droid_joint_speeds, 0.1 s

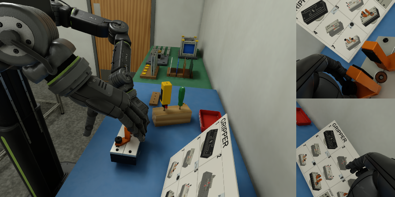R joints 66 70 -53 99 77 -69 11, 554 -361 348, 0 0 -100, 97 26 0, 81, tips 13 -10 103, 18 89 104, 3 90 105, -11 90 102, -24 88 86. L joints 77 12 -111 86 39 -50 76, 534 -56 111, 0 0 -100, -92 40 0, 24, tips 12 -22 105, 20 -59 105, 5 -59 105, -8 -35 48, -18 -35 43. Torso joints 879. Base. Camera 653 -596 570, -13 85 -51, 99 16 3

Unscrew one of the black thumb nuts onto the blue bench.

[0.00, 0.01, 0.01, 0.00, 0.02, 0.00, -0.01, 0.00, 0.000, 0.000, 0.000, 0.000, 0.000, 0.000, 0.000, 0.000, 0.000, 0.000, 0.000, 0.000, 0.000, 0.000, 0.000, 0.34, -0.08, -0.48, -0.28, 1.37, 1.03, -1.79, 0.69, 0.000, 0.000, 0.000, 0.000, 0.000, 0.000, 0.000, 0.000, 0.000, 0.000, 0.000, 0.000, 0.000, 0.000, 0.000, -0.003, 0.000, 0.000, 0.00]
